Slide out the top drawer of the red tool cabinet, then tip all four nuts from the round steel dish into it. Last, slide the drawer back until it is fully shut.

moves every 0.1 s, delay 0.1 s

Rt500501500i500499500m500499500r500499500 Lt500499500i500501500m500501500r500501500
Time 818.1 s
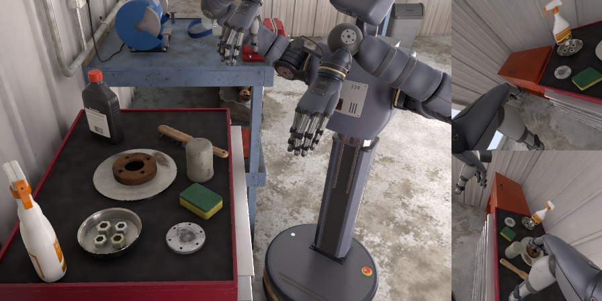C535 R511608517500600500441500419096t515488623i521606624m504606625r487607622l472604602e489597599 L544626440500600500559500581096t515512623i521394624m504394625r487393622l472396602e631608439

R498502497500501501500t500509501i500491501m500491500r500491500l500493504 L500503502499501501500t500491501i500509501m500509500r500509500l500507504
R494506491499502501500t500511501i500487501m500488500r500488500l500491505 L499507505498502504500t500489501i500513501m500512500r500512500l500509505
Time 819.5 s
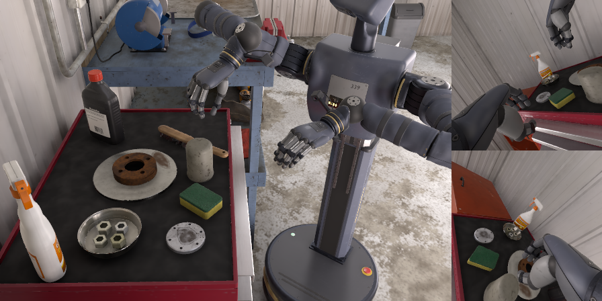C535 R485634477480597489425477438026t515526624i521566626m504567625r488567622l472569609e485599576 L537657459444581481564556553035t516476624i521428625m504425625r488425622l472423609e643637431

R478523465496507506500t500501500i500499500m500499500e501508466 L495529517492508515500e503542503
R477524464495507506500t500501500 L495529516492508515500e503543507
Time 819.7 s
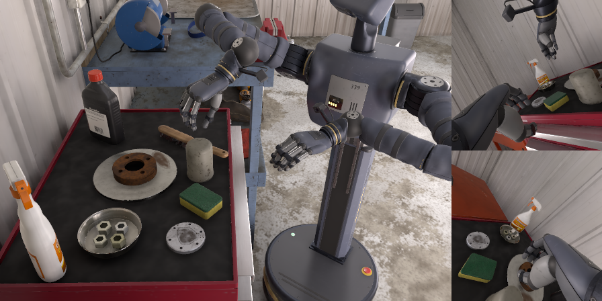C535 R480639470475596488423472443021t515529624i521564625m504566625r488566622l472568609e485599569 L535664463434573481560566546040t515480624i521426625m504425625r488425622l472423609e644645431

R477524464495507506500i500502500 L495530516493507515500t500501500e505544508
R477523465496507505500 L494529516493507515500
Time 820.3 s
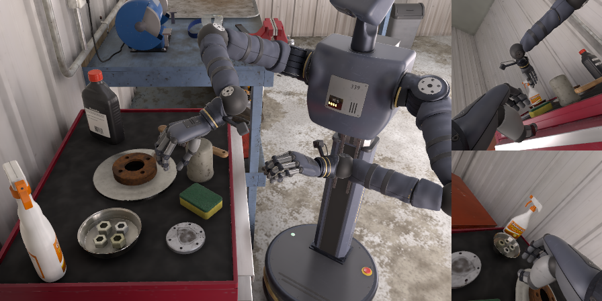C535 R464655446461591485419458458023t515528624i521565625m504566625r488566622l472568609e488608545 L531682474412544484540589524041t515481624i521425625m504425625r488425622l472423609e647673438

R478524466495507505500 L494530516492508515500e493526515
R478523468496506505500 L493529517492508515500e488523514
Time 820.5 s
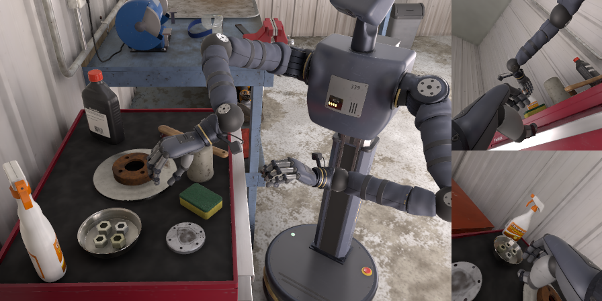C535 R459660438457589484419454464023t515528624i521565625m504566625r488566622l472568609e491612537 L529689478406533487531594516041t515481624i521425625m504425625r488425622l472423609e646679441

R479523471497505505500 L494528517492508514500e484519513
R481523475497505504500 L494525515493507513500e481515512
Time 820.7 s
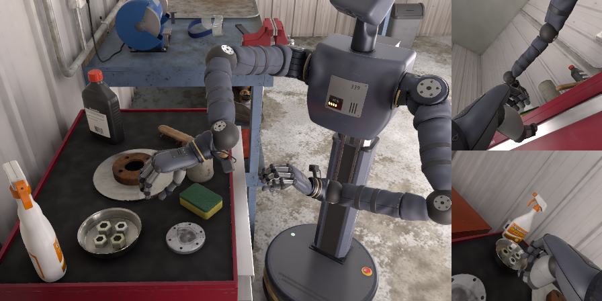C535 R455665432453587484419451469023t515528624i521565625m504566625r488566622l472568609e495618529 L528695482403522491521597509041t515481624i521425625m504425625r488425622l472423609e644684444

R486521483497504503500 L496520512495506510500
R491517491 L497514509496504507500
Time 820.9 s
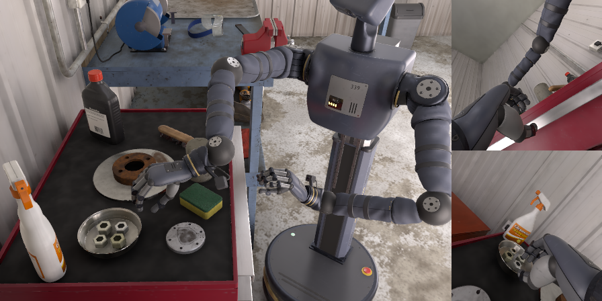C535 R451670426451586484419448472023t515528624i521565625m504566625r488566622l472568609e499625522 L526700485401512495512599503041t515481624i521425625m504425625r488425622l472423609e640688447

R495510497 L498508506498502504500
R498504500 L499503503499501502500
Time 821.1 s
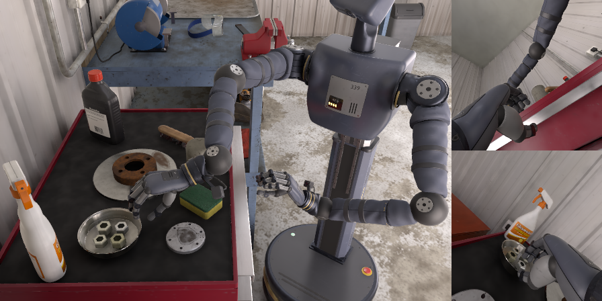C535 R449674425450585484419447473023t515528624i521565625m504566625r488566622l472568609e502629519 L526703487400508497508600500041t515481624i521425625m504425625r488425622l472423609e637690449

hold
hold
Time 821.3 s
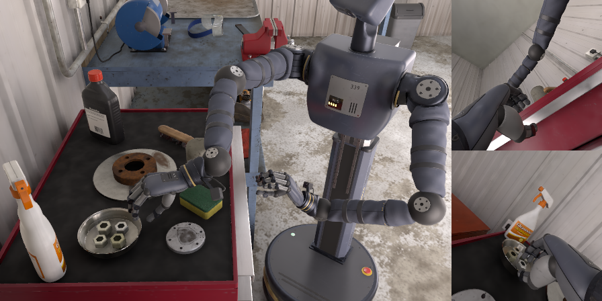C535 R449674425450585484419447474023t515528624i521565625m504566625r488566622l472568609e502630519 L526703487400506498506600500041t515481624i521425625m504425625r488425622l472423609e636690450

hold
R500500500 L499500499
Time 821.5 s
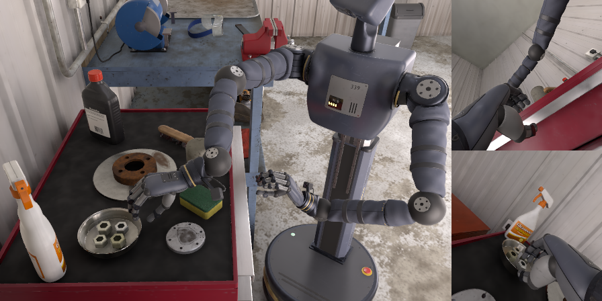C535 R449674425450585483419447474023t515528624i521565625m504566625r488566622l472568609e502630519 L526703487400506498506600500041t515481624i521425625m504425625r488425622l472423609e636690450

R498507500 L491500499
R496514499 L482500500
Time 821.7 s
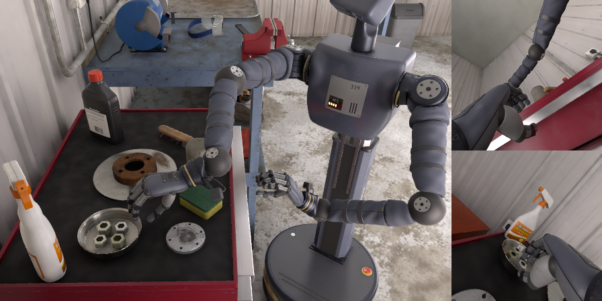C535 R449675425450585483419447474023t515528624i521565625m504566625r488566622l472568609e502630519 L525703487400507498507600500041t515481624i521425625m504425625r488425622l472423609e636690450

R494518498 L476500500
R493519498t500504500i500497500m500495500r500495500l500496500 L474500500t500496500i500504500m500503500r500504500l500505500
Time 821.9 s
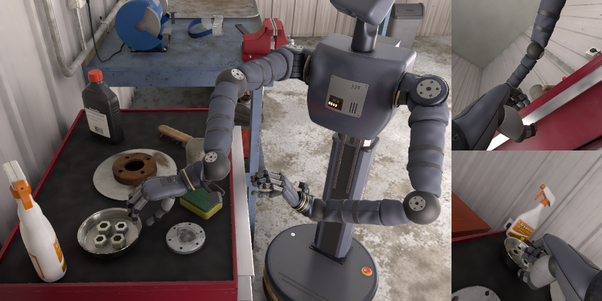C535 R448678424450585483419447474023t515528624i521565625m504566625r488566622l472568609e502632518 L520703487400506498506600500041t515481624i521425625m504425625r488425622l472423609e632691450

R494517498t500505500i500496500l500495500 L477500500t500495500i500505500m500504500r500505500l500506500
R496514499i500496500m500495500r500494500l500495500 L482499500m500504500r500505500l500506500
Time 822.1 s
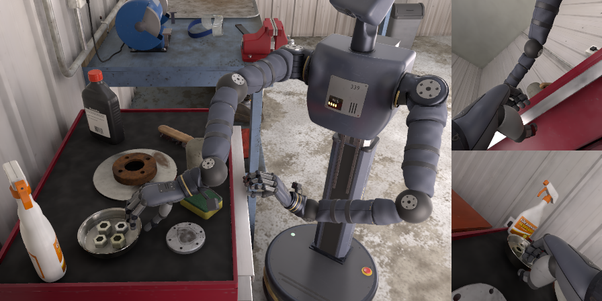C535 R446683424450585484419447474019t515529624i521564625m504563626r488564622l472566609e503635517 L514703487400506498506600500038t515480624i521427625m504426625r488427622l472425609e628691452

R498508500t500504500i500495500m500494500r500494500l500495500 L490499500t500496500i500505500m500504500r500505500l500505500
R500504500t500504500i500496500m500495500r500494500l500497500 Lt500496500i500505500m500504500r500505500l500505500
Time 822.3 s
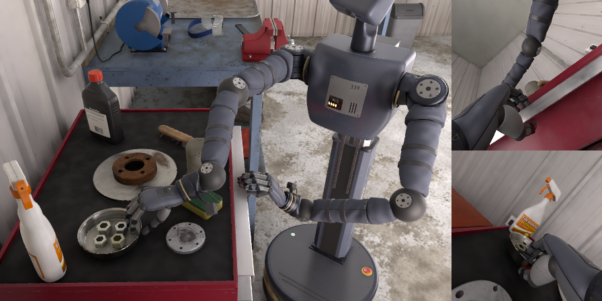C535 R445685424450585483419447474014t515532624i521562625m504560626r488561622l472564609e504637516 L511703487400506498506600500032t515477624i521430625m504429625r488430622l472429609e624691453

Rt500504500i500495500m500494500r500494500l500501500 Lm500504500r500505500l500505500
R500504500t500504500i500495500m500494500r500494500l500501500 Lt500496500i500505500m500504500r500505500l500505500
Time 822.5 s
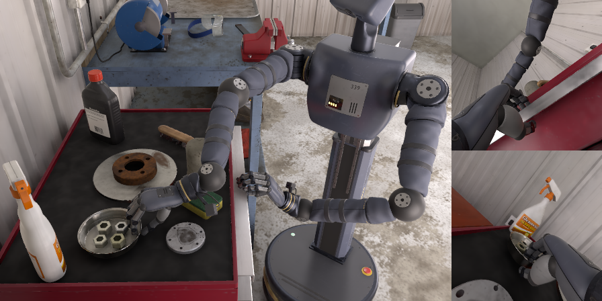C535 R445685424449585484420447473008t515535624i521559625m504557626r487557622l472563609e504638516 L511703487400506498506600500027t515474624i521433625m504431625r488433622l472432609e624691454

Rt500504500i500495500m500494500r500499499 Lt500496500i500505500m500504500r500505500l500505500
R501504501t500504500i500500499m500499499l500499500 Lt500496500i500505500m500504500r500505500l500505500
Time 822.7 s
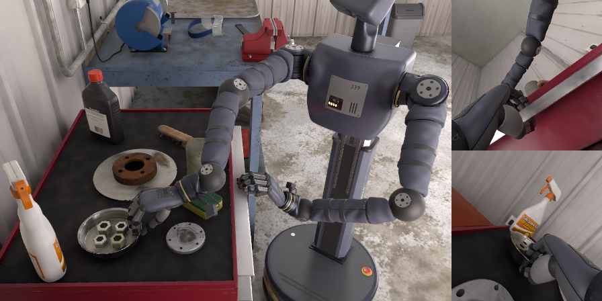C535 R445686424449585484420447473003t515537624i521557626m504554626r487556623l473565609e504638516 L511703487400507498507600500023t515473624i521436625m504433625r488436622l472435609e624691454

R502504501t500504500i500501500m500500499 Lt500496500i500501500m500504500r500505500l500505500
Rt501513495i499491497m500494497r501497499 Lt500501500m500504501r500500499l500505500
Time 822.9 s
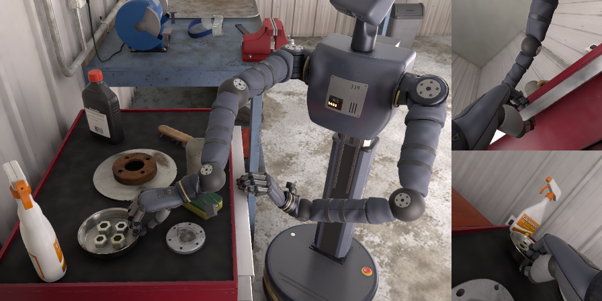C535 R445686424449585483420447473002t515539625i521557626m504554626r487557622l473565609e504638516 L511703487400506498506600500019t515471624i521437626m504436625r487438622l472438609e624691454

Rt503525488i499481493m501488495r501495498l500498500 Li500499500m500504501l500505500
Rt505535479i498475488m501485492r501493497l500497499 Lt501492498i500505499m500501499r500502499l501501500
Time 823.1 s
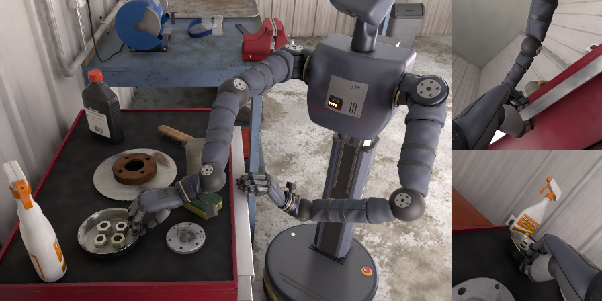C535 R445686424449585483420447473000t515541624i521556626m504554626r487557622l473565609e504638516 L511703487400506498506600500020t515472625i521437626m504437626r487438622l472440609e624691454

Ri498477489l500496499 Lt502476492i499512496m500504497l501501500
Rt504534480m501486493 L501501500t504463484i499519492m500508495r500504499
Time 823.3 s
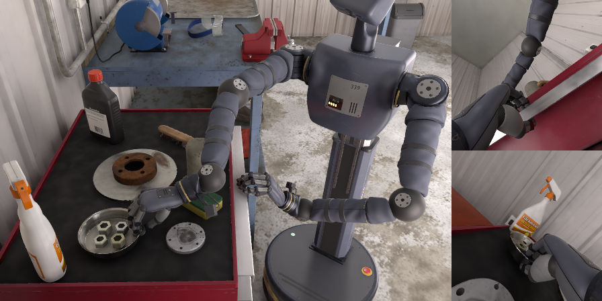C535 R445686424449585483420447473000t516541624i522555625m502553625r488556621l473564609e504638516 L511703487400506498506600500018t515471624i521438625m504438625r487438621l472440610e624691454

Rl499498500 L506500500t505461481i499521491m500510495r501506498l501503499
L513500500t504463482
